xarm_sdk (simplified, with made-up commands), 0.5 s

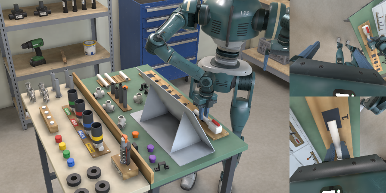R 386 -55 39, 0 0 -100, -71 70 0, 20. L 383 242 344, 0 0 -100, 0 -100 0, 110. Base. Camera 1798 52 997, -82 -24 -52, -29 96 1
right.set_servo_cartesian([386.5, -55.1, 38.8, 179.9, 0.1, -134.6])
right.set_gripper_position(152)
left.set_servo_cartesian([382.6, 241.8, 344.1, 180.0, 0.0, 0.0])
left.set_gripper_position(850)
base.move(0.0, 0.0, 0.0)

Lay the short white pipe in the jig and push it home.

right.set_servo_cartesian([397.2, -44.4, 37.8, 179.9, 0.2, -134.5])
right.set_gripper_position(0)
left.set_servo_cartesian([383.1, 241.9, 343.8, 180.0, 0.0, 0.0])
